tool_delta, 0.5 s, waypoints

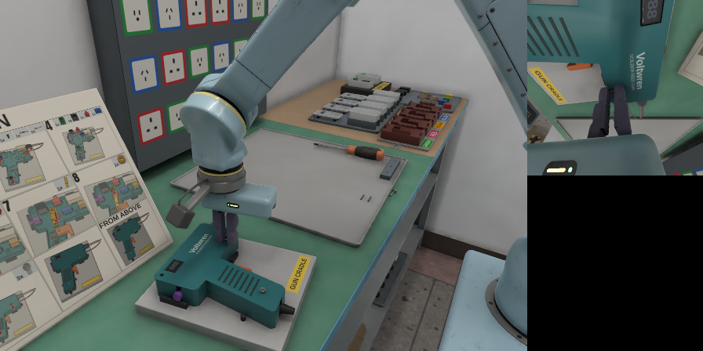R -56 350 475, 0 100 0, -96 0 29, 7. Base. Camera 414, 1 46 89, 100 -1 0

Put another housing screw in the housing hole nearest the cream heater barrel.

R496498499500501635498 B500500500
